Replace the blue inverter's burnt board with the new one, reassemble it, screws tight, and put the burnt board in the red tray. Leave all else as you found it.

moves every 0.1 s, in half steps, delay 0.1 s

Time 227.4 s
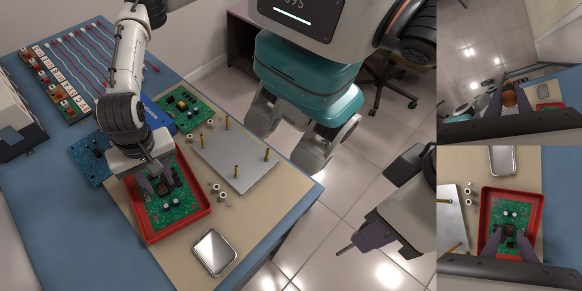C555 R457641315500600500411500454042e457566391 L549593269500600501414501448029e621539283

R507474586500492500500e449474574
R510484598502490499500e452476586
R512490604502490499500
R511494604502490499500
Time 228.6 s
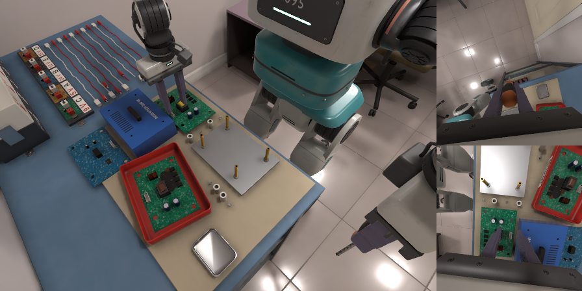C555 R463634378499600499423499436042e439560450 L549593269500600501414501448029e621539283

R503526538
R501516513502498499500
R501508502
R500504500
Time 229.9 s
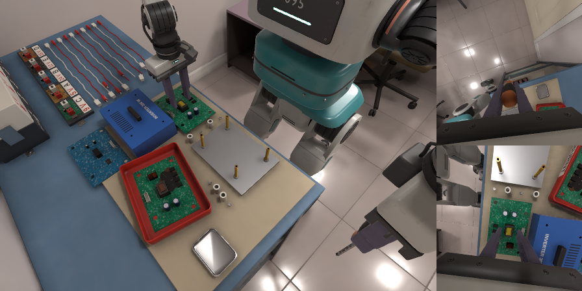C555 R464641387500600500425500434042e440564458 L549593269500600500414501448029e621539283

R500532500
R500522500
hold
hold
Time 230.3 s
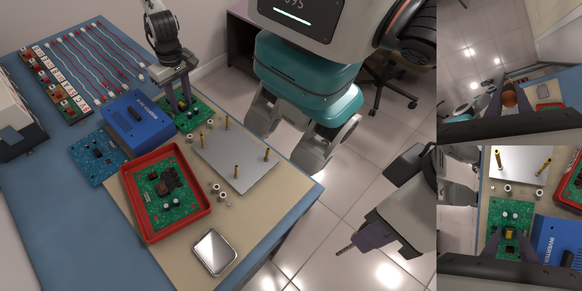C555 R464646388500600500425500434042e440566458 L549593269500600500414501448029e621539283

R500498500500500500460
R500500500500500500460
R500500500500500500460
R500500500
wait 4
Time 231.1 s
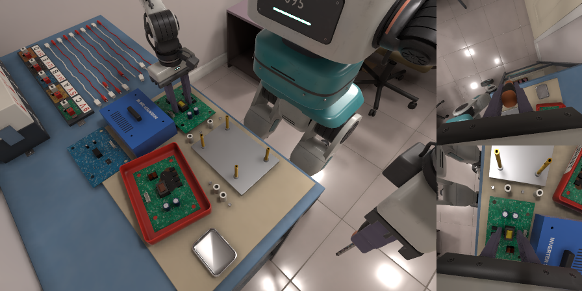C555 R465646388500600500425500434036e440566458 L549593269500600500414501448029e621539283

R500500500500500500475
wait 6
R500492500
R500480500
R500464500
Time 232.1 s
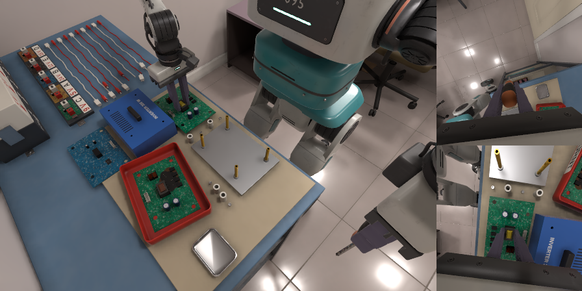C555 R465646388500600500425500434025e440566458 L549593269500600500414501448029e621539283

R500452500
R500444500
R505444496
R520452476e496470467
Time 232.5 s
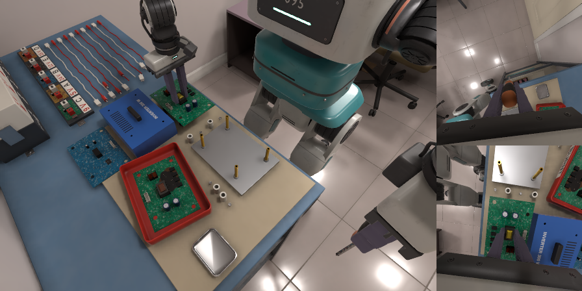C555 R464636388500600500425500434025e440563459 L549593269500600500414501448029e621539283

R538460453
R555472435
R564482426
R565488424
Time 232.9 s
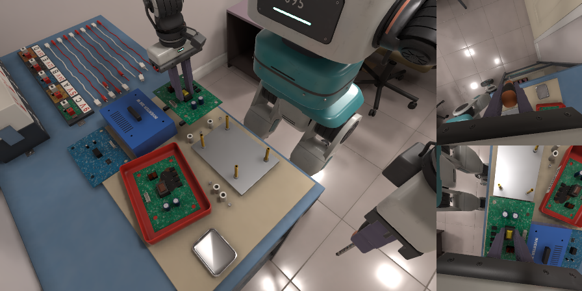C555 R472627378500600500425500434025e439557445 L549593269501600500414501448029e621539283

R565492424e515484395
R567496423e524486396
R566498421e532488399
R566502421
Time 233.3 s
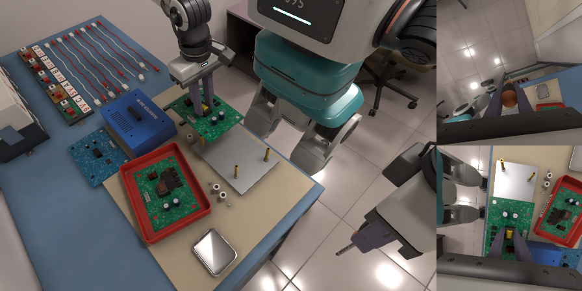C555 R487625361500600501425500434025e442553421 L549593269501600500414501448029e621539283

R564506426
R555514437
R541522449
R523522473
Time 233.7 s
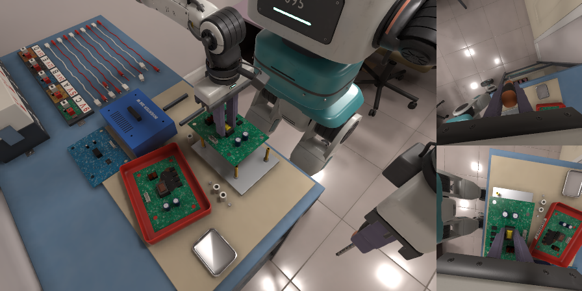C555 R501627345500600501425500434025e451554400 L549593269500600500414501448029e621539283

R508518492
R498510501
R498504501
hold
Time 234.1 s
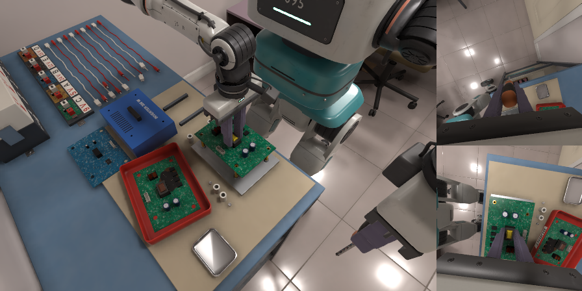C555 R504631341500600500425500434025e453556396 L549593269500600500414501448029e621539283

R500500500
hold
hold
R501500502
hold
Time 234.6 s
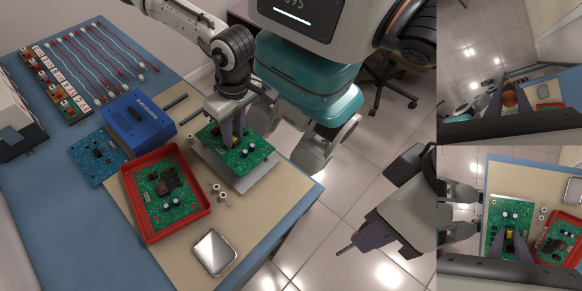C555 R504631341500600500425500434025e453557396 L549593269500600501414501448029e621539283

R501502502
R501504502
R500506500
R498506501
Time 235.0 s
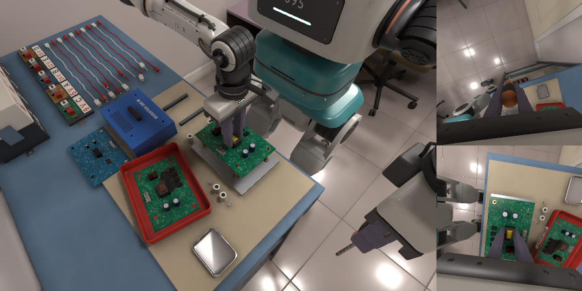C555 R504632341500600500425500434025e453557396 L549593269500600501414501448029e621539283

hold
R500500500
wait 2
R500510500
R500524500
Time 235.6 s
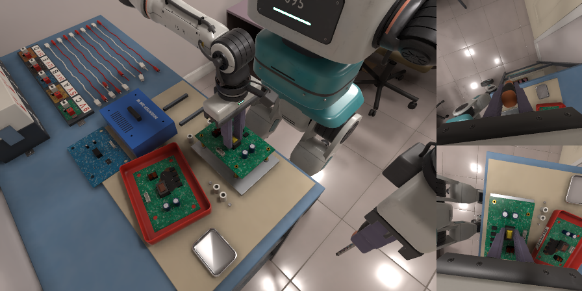C555 R504633341500600500425500434025e453558396 L549593269500600501414501448029e621539283

R500540500e502514495
R500560500
R500568500
R500536500
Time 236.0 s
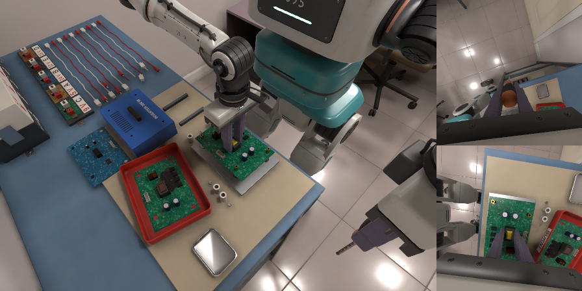C555 R504640341500600500425500434025e453560396 L549593269500600500414500448029e621539283

R501512502
hold
hold
hold
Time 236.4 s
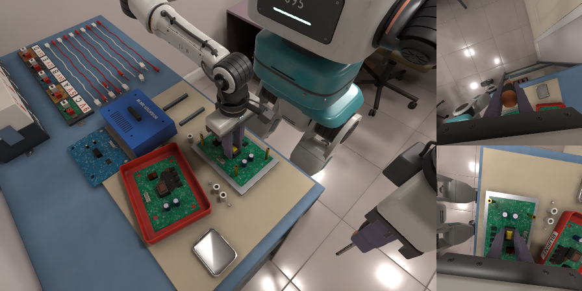C555 R504645341500600500425500434025e453563395 L549593269500600500414501448029e621539283

hold
R500500500500500500520
hold
hold
hold
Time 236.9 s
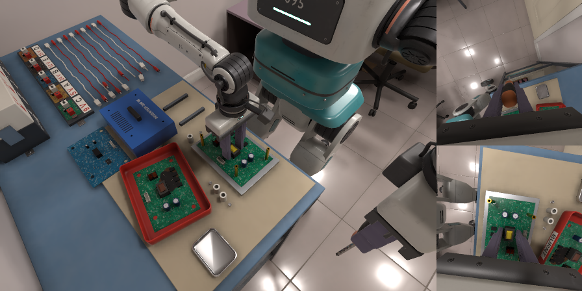C555 R504645341500600500425500434045e453563395 L549593269500600500414501448029e621539283

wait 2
R501496502
R501486502
R500474500
R499460498
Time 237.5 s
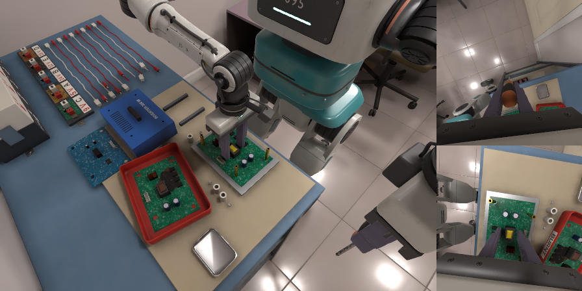C555 R504644341500600500425500434045e453563395 L549593269500600501414501448029e621539283

R487450506500500500485
R464448518
R438456529e469476555
R420474537e463482571
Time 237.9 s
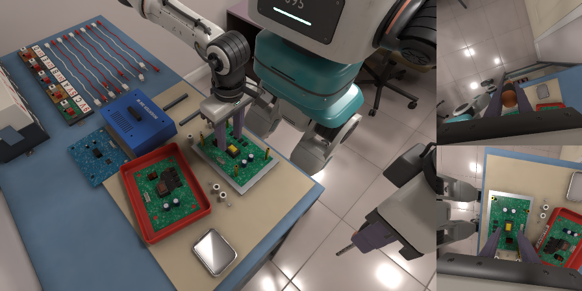C555 R500633343500600500425499434045e451558400 L549593269500600501414501448029e621539283

R409494542
R408510544
R421528539
R444546527
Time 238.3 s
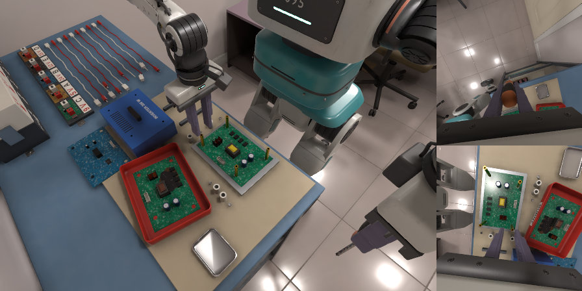C555 R481631352500600499425500434030e443557417 L549593269500600501414501448029e621539283

R467550514
R486542504
R498526501
R502512499
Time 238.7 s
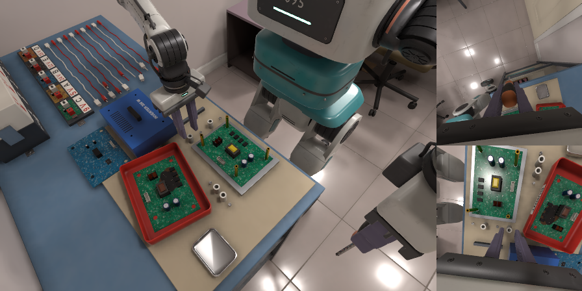C555 R472641356500600500425500434030e440562423 L549593269500600501414501448029e621539283

hold
R500502500
hold
hold
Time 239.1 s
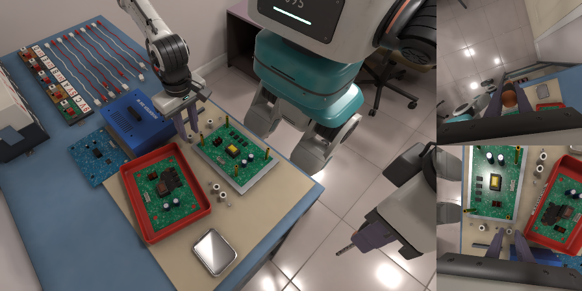C555 R473643356500600500425500434030e440563423 L549593269500600500414501448029e621539283

hold
R500506500
R500516500
R500526500e503504492
R500528500e501506493
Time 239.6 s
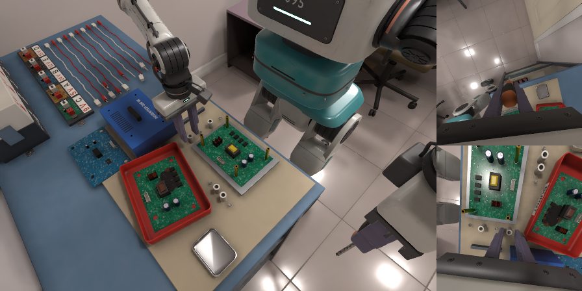C555 R473645356500600500425500434030e440564423 L549593269500600500414501448029e621539283

R502516499500500500500
R500506500
hold
R499500498500500500470
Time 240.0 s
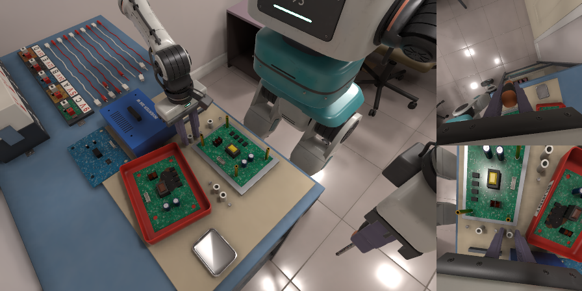C555 R473648356500600500425500434030e441565422 L549593269500600500414501448029e621538283

R500500500
hold
hold
hold
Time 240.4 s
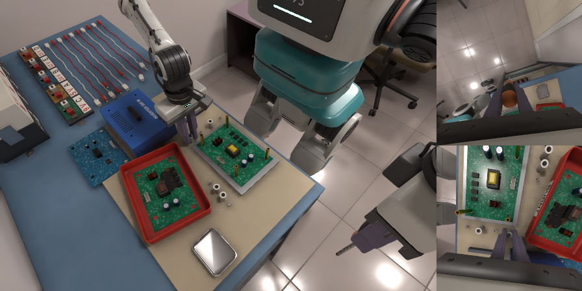C555 R473648356500600500425500434016e441565422 L549593269500600501414501448029e621538283

hold
R500494500
R500486500
R500478500
R502468499
R508448494
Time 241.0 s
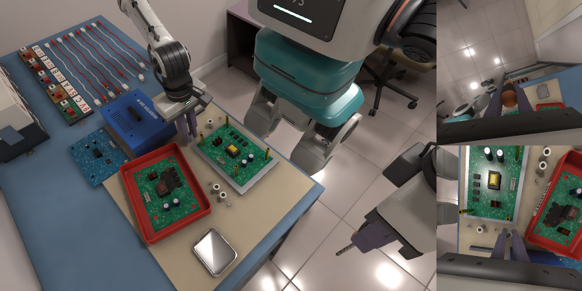C555 R473646356500600500425500434016e440564422 L549593269500600500414501448029e621538283

R517430488
R526418480
R533420475e516454467
R535440474
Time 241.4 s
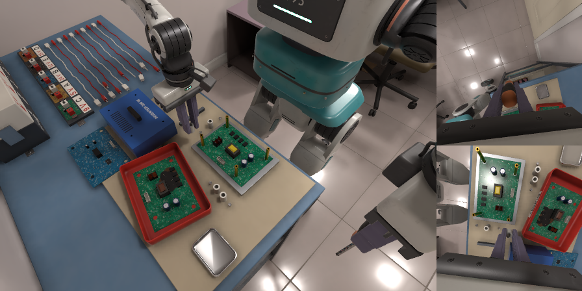C555 R476631353500600500425500434016e442557420 L549593269500600500414501448029e621538283

R532464478
R520488485
R507504495
R500510500
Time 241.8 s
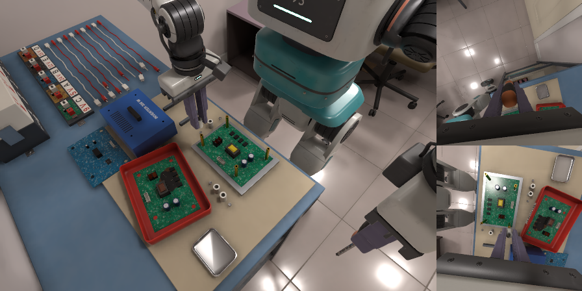C555 R483622348500600500425500434016e445552413 L549593269500600500414501448029e621538283

hold
hold
hold
R500508500
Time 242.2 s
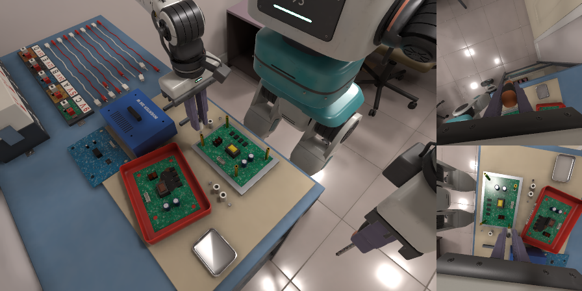C555 R483623348500600500425500434016e445553413 L549593269500600500414501448029e621538283

R498518501
R500530500
R500536500
R500530500
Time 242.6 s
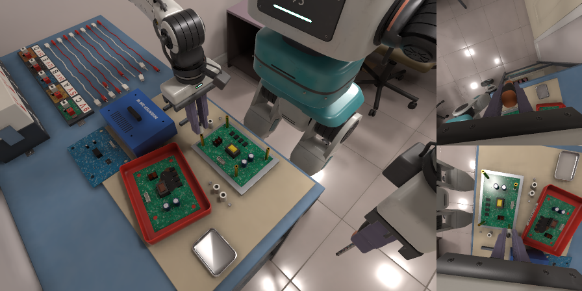C555 R482628348500600500425500434016e444555413 L549593269500600500414501448029e621538283

R500518500
R500510500
R500508500
R500506500
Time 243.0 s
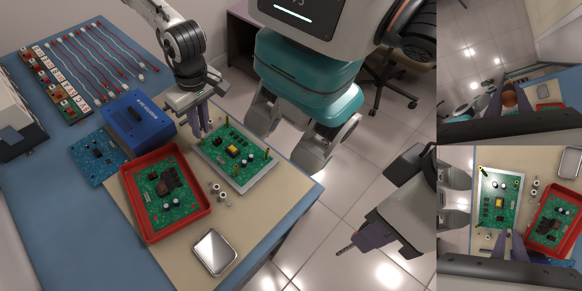C555 R482632348500600500425500434016e444557413 L549593269500600500414501448029e621538283

hold
hold
hold
R500512500
R500524500
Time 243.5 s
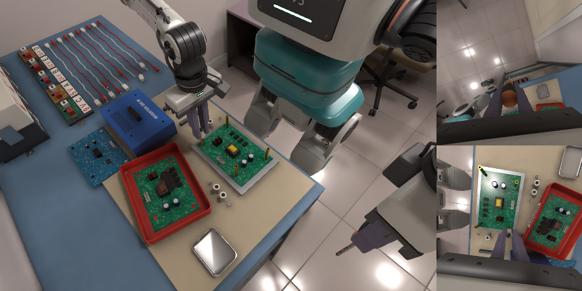C555 R482633348500600500425500434016e444558413 L549593269500600500414501448029e621538283

R498538501
R500544500
R500538500e502512495
R500528500500500500514
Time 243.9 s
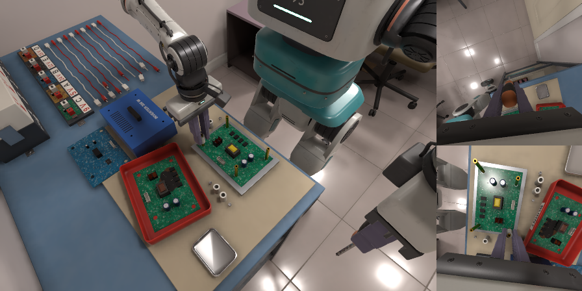C555 R482640348500600500425500434016e444562412 L549593269500600500414501448029e621538283

R500512500
hold
hold
R500504500 L500500500
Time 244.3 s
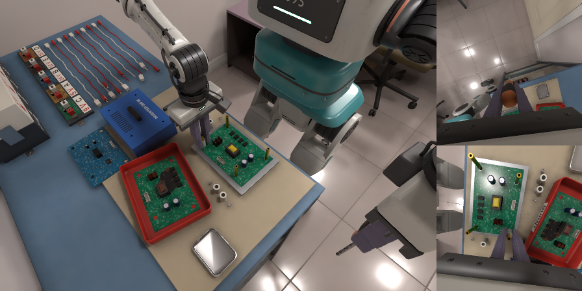C555 R482644348500600500425500434021e444563411 L549593269500600500414501448029e621539283

hold
hold
hold
R500484500
R500466500
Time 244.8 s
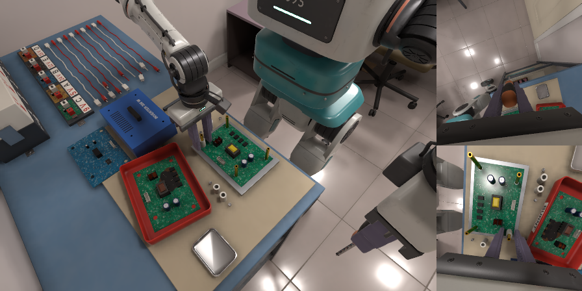C555 R482644348500600500425500434030e444563411 L549593269500600500414501448029e621539283

R500444500
R500432504
R506450530
R515480555
